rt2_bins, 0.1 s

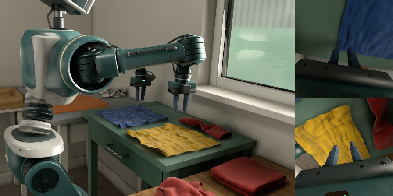R 496 -141 938, 0 1 -100, 98 -22 0, 33. L 577 297 876, 0 1 -100, -100 -1 0, 23. Base. Camera -340 -1106 1291, 55 80 -24, 83 -56 4

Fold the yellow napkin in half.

0 132 119 126 127 128 132 179 126 113 133 128 128 128 179 128 128 128
